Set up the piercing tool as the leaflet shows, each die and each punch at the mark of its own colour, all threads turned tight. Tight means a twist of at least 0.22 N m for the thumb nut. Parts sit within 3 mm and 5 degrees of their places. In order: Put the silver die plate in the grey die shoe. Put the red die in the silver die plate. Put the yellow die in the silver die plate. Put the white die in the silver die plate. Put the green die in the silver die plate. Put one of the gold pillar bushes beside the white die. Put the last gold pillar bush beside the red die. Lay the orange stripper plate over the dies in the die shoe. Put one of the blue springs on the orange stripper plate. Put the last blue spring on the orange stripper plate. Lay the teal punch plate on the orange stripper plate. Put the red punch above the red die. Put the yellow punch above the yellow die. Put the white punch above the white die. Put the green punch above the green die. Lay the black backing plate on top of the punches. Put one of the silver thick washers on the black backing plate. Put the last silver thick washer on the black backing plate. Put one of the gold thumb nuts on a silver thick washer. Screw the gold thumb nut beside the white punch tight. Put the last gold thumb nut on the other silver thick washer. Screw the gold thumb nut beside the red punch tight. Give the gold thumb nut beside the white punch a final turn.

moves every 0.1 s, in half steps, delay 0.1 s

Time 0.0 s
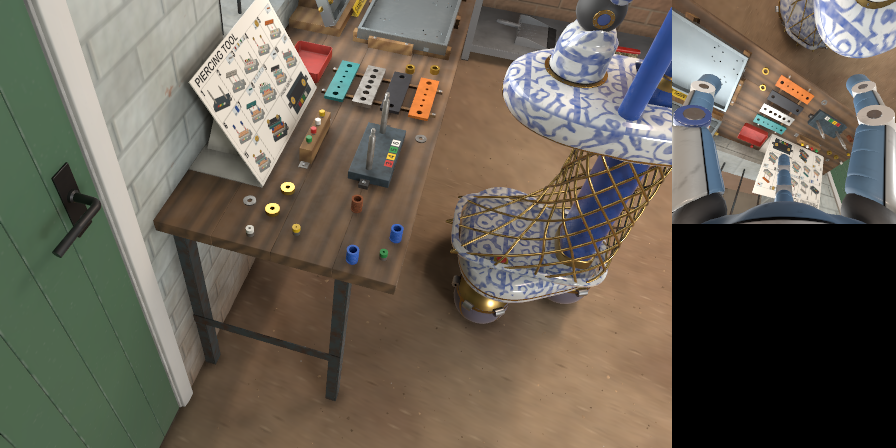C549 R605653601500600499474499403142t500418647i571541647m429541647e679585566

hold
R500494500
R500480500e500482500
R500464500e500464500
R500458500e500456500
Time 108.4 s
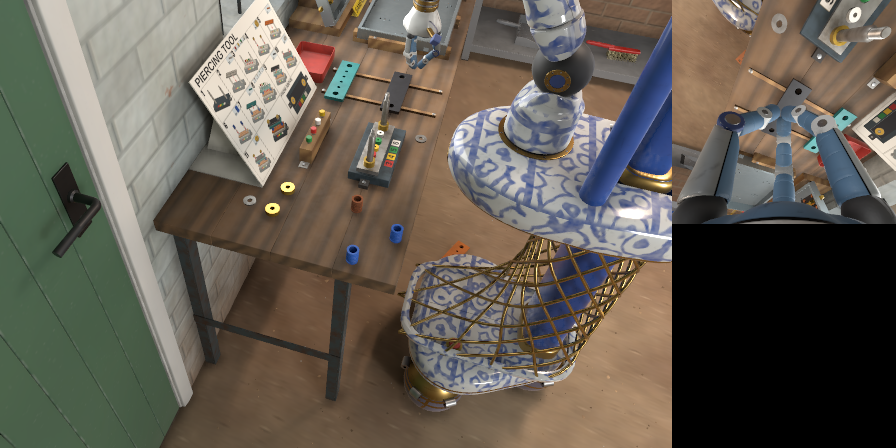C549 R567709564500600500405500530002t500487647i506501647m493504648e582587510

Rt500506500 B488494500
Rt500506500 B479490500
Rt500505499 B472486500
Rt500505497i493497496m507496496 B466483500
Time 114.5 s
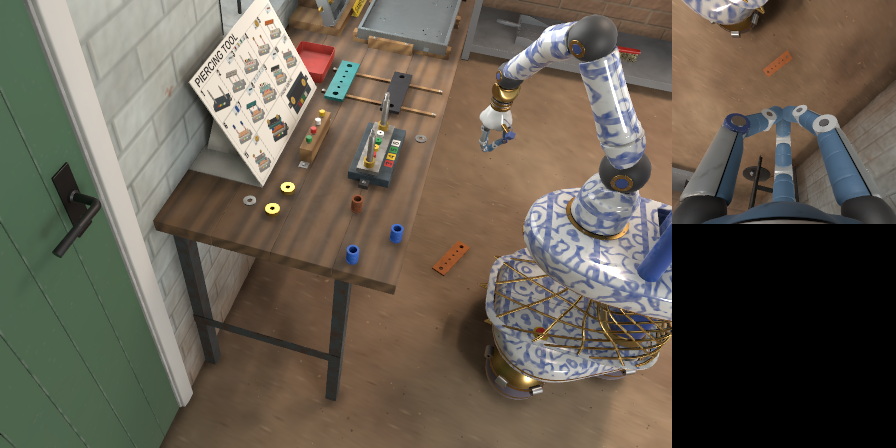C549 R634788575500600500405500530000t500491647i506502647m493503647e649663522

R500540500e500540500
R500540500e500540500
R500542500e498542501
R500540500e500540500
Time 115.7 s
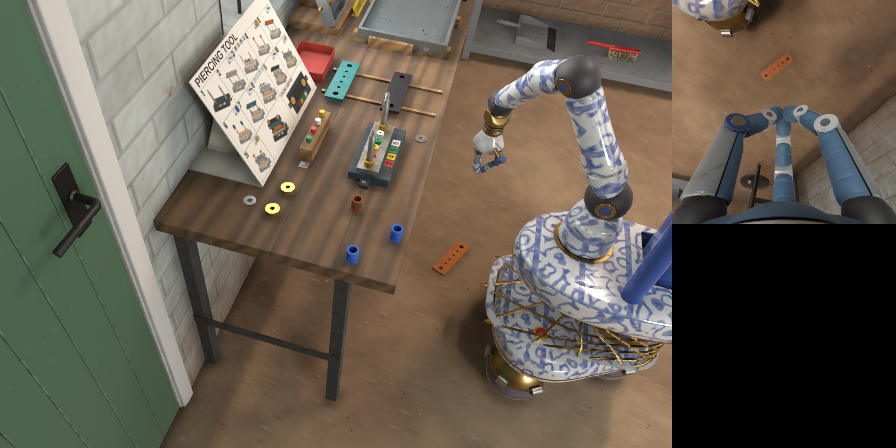C549 R634809575500600500405500530000t500491646i507502646m494503647e650687521

hold
hold
R500510500m505497497e501510502
R500524500e500524500
R502538499e498538501
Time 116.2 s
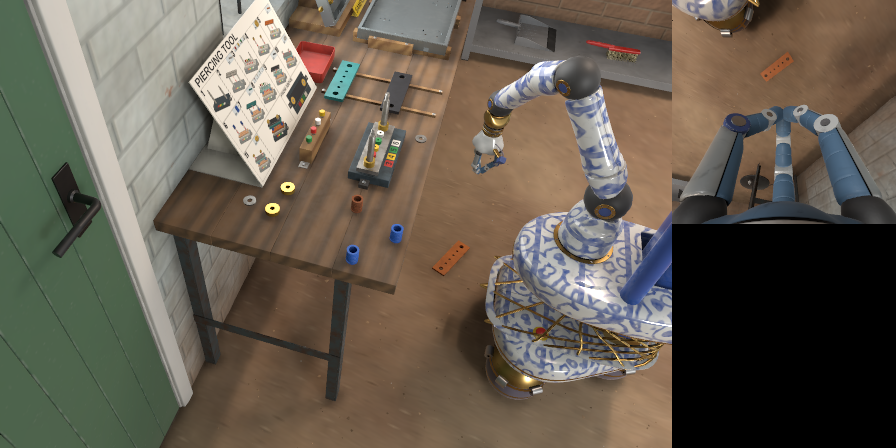C549 R634810575500600500405500530000t500491646i507502646m494503647e650688521

R502550499e495544504
R500552500e496546506
R500544500e499542503
R500540500e500540500
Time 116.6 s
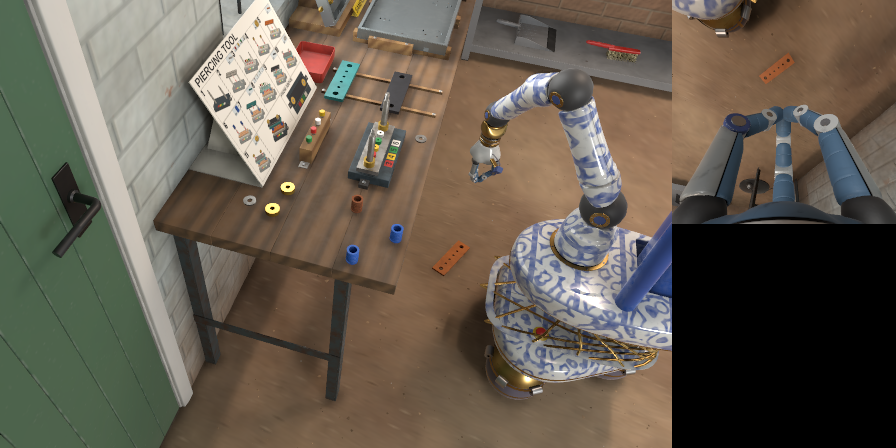C549 R634820575500600500405500530000t500491646i507503646m494503647e649697522

R500538500e502538499
R500538500m504497497e500540500
R500532500e503538497
R500520500e506530493
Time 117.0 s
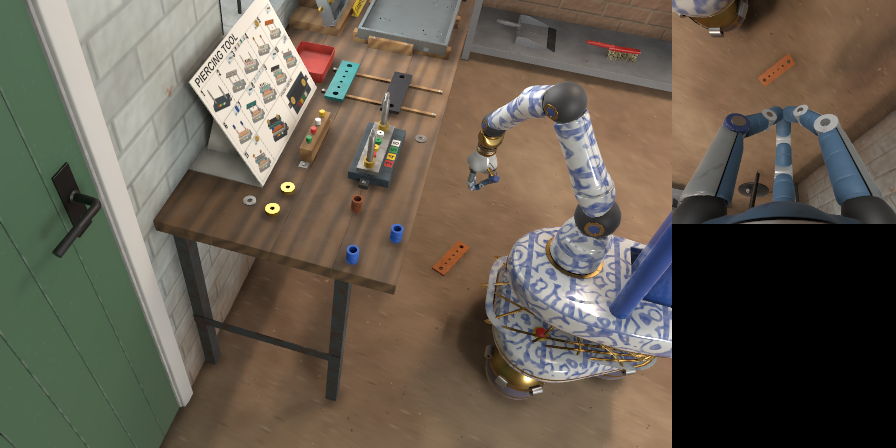C549 R634829575500600500405500530000t500491646i507503646m494503647e649706522

hold
hold
hold
hold
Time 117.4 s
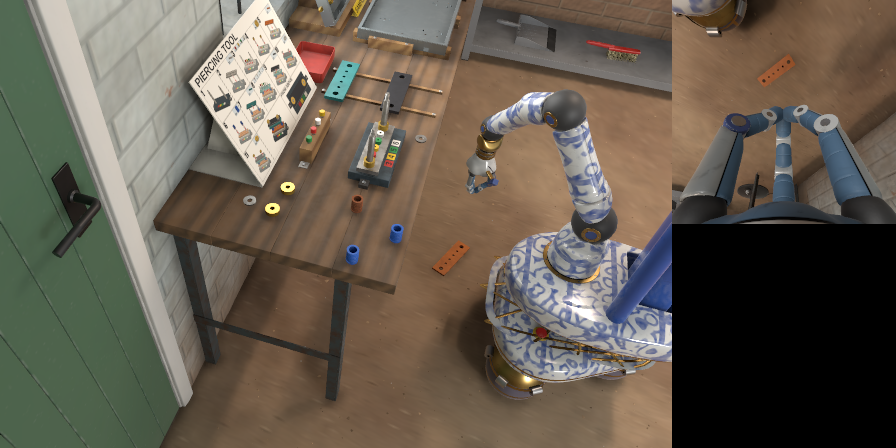C549 R634832575500600500405500530000t500491646i507503646m494503646e650710520

R500502500
R501508502t500501499i499499499m501498499
R500524506500504500500t500485502i514508502m486507502
R501540508500508500500t500467502i532518502m468518502
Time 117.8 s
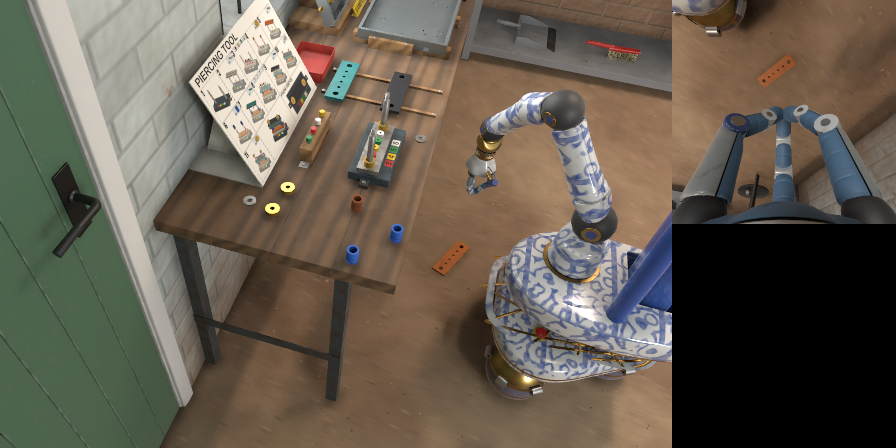C549 R634833575500600500405500531001t500490646i507503646m493503647e649710521

R502554510500508500500t500461500i537521500m463521500
R504560514500510500500
R504562514500510500500i514509498m487509498
R502562514501510502500i505504499
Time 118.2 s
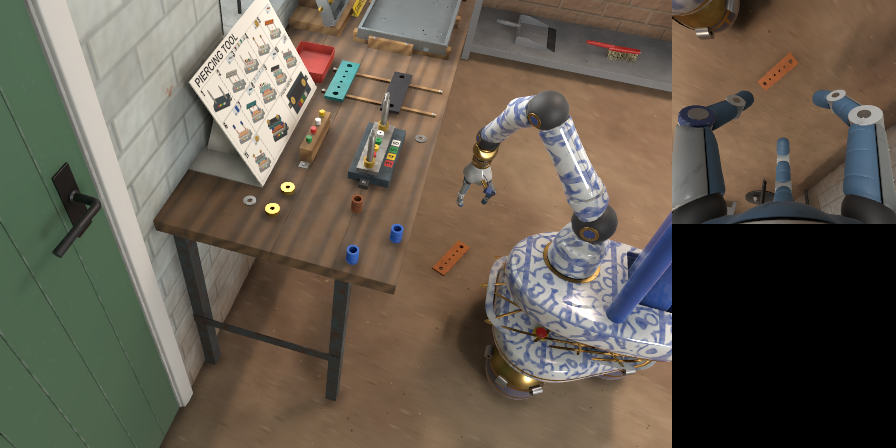C549 R635845578501600500407501537080t500451647i542523647m458523647e644716528

R502562514501510502500i501501500
R503562512501510502500
R503560512501510502500i499500500
R504560514500510500500
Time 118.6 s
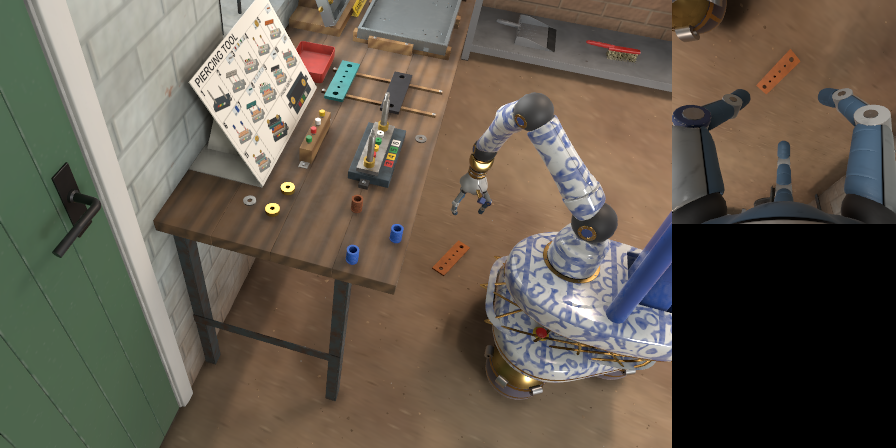C549 R635859580500600500410500544086t500449647i545525647m456525647e640725538

R504562514500510500500t500501500i499500500m501500500
R502562514501510502500
R502560514501512502500
R504560514500512500500
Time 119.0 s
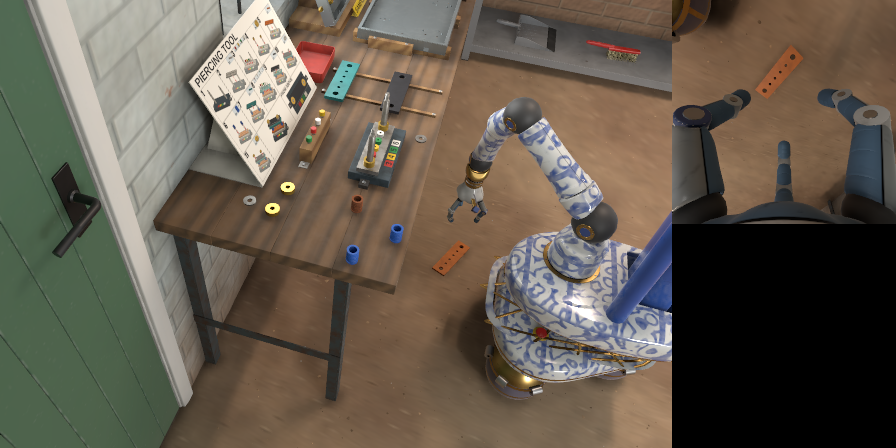C549 R636873584500600500414500551085t500450647i544525647m456526647e638735547

R504560514500510500500
R504562514501510502500e498552531
R504562514501510502500e500554530
R504560514502508499500
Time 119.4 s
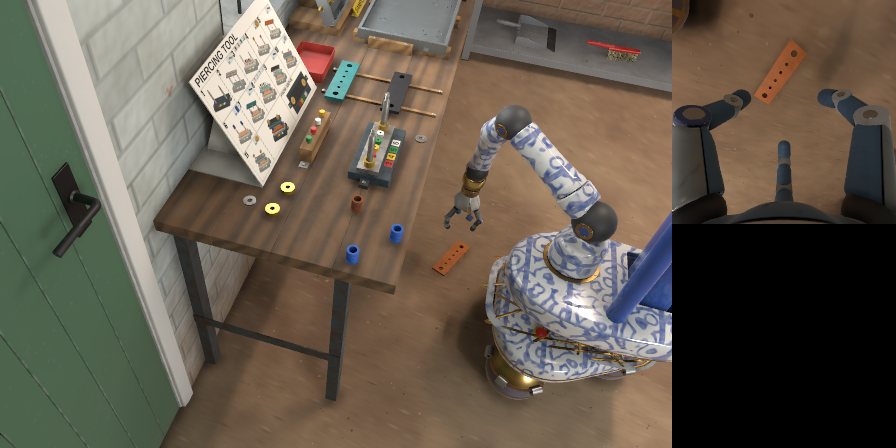C549 R637887586500600499419500558085t500450647i544525647m456525647e637747555

R503558512502508499500
R502558510501508502500
R501556508501508502500
R501554508501506502500
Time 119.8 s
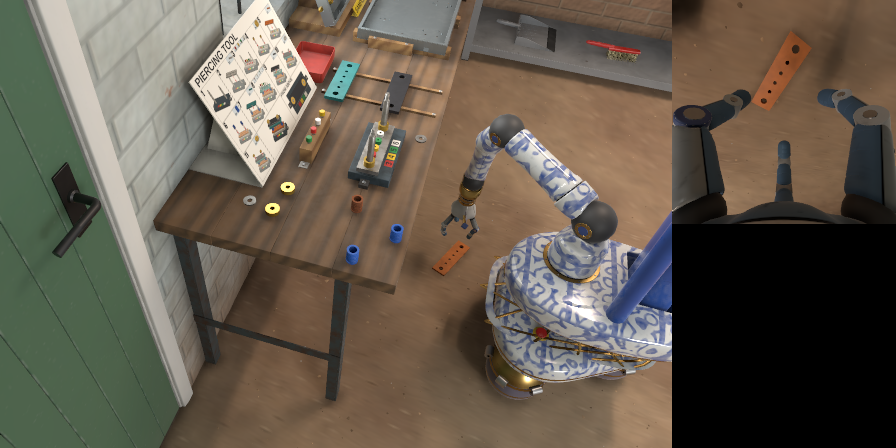C549 R638900589500600500422500563085t500450647i544525647m456525647e637759560

R500554506500504500500
R502554506500504500500
R502552504
R502550504501502502500
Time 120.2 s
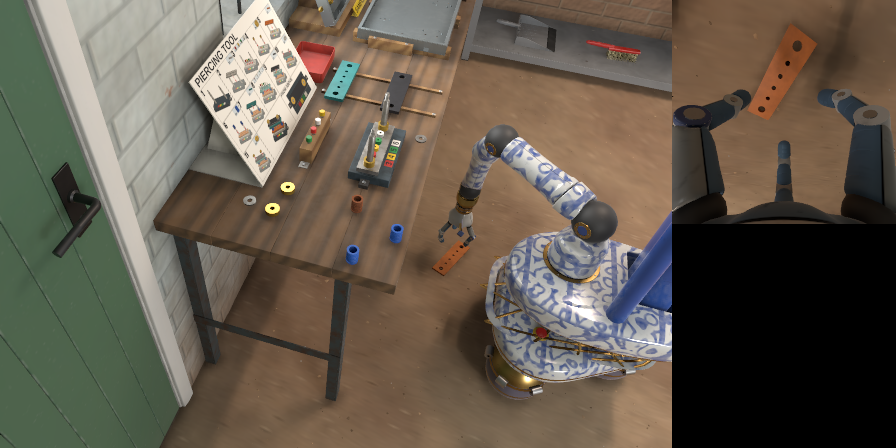C549 R638913590500600499425501566085t500450647i544525647m456525647e638771563

R501550502
R501548502502502499500
R499548503
R501544502
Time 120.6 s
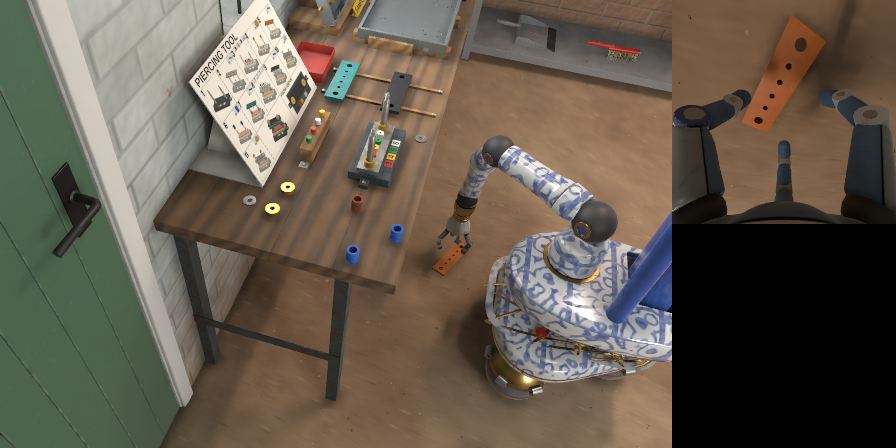C549 R638924591500600500425500567085t500450647i544525647m456525647e638782565

R500538500
R500528500
hold
R500502500
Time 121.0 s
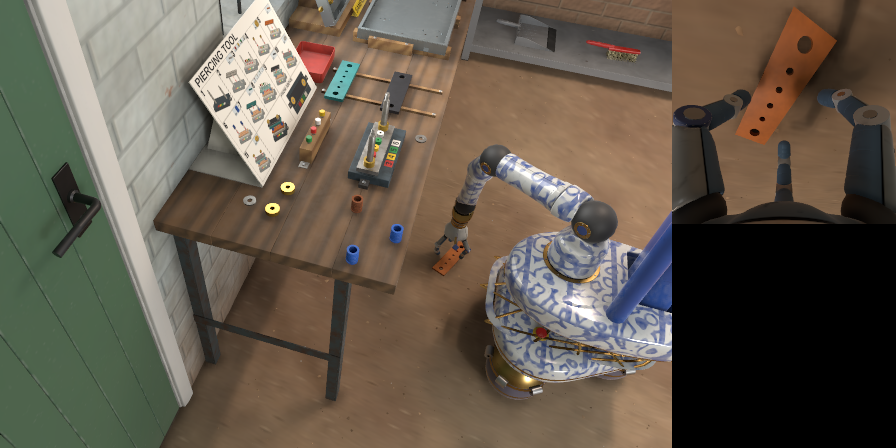C549 R638931591500600500425500567085t500450647i544525647m456525647e639791564

hold
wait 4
R500502500
R500506500
R501510497
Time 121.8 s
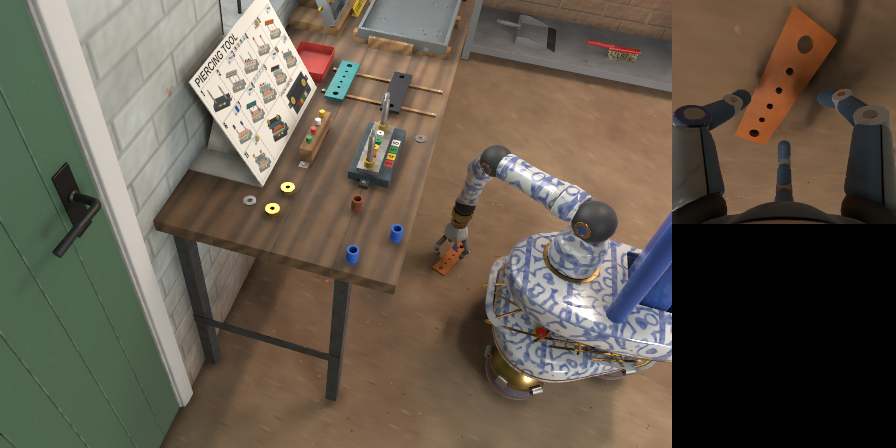C549 R638932591500600500425500567085t500450647i544525647m456525647e639791564

R501510497
R501510497
R501510497
R501510497
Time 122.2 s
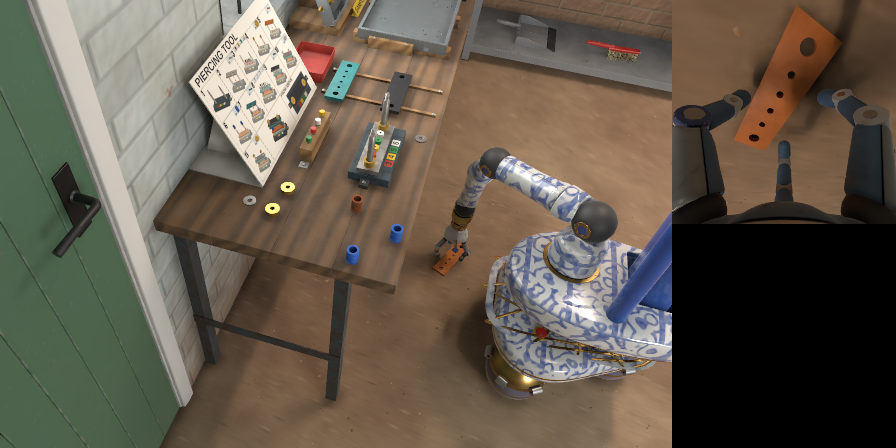C549 R638934590500600500425500566085t500450647i544525647m456525647e639793564

R501510497501500497500
R500510500
R500510500
R500510500
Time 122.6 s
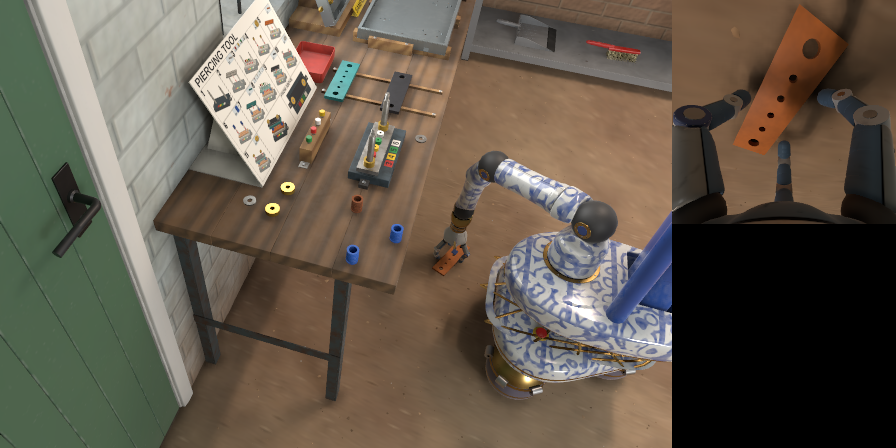C549 R639936590501600501425501566085t500450647i544525647m456525647e639796563

R500508500
R500508500
R500508500
R500508500
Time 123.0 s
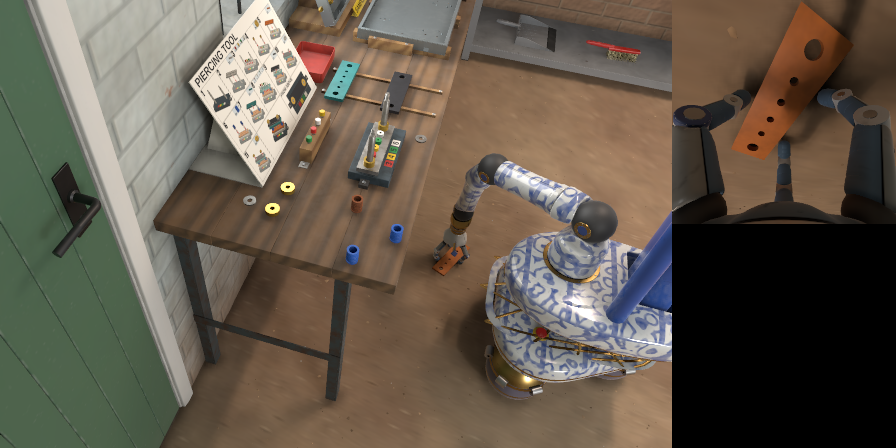C549 R639938590501600501425500566084t500450647i544525647m457525647e639798563

R500500500
Ri499501500
hold
hold
hold
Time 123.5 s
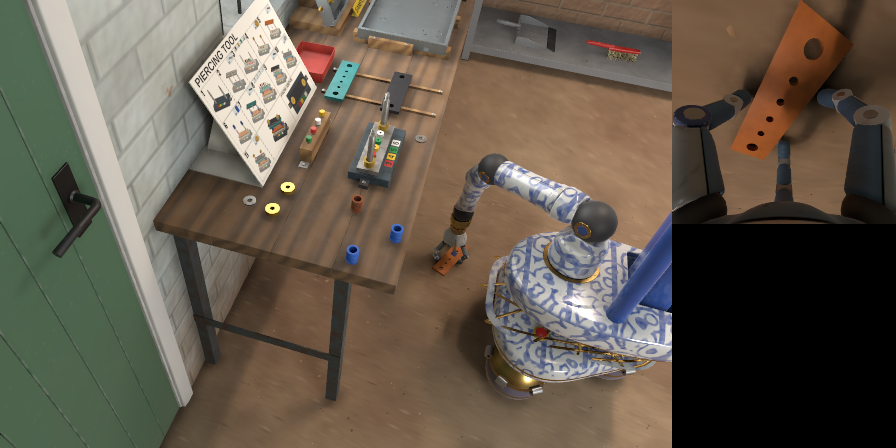C549 R639938590501600501425500566084t500450647i543525647m457525647e639798563

hold
Rt500505500i496497500m504497500
hold
Rt500505500i496498500
Rt500499500i496498500m504498500
Rt500499500i496498500m504498500
